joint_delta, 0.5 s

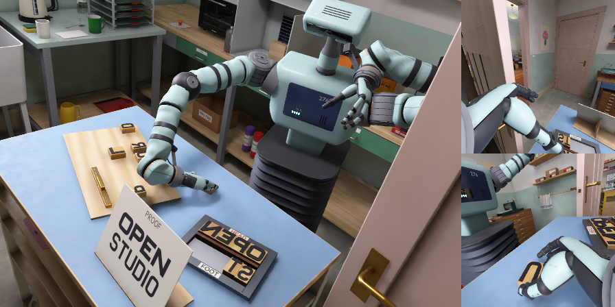R joints 90 45 -119 57 -41 111 77, 435 -193 35, -83 4 -56, 5 100 0, 39, tips 13 4 105, 12 74 105, 5 37 62. L joints 119 76 -64 130 -143 107 -77, 458 120 413, 52 -51 -69, -76 -64 -10, 81, tips 13 10 103, 18 -89 104, 3 -89 105. Torso joints 239. Base. Camera 1283 205 771, -78 -31 -55, -45 88 15

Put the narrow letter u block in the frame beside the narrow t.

R484497502505505478502488t500507500i500491500m500500500 B500500500
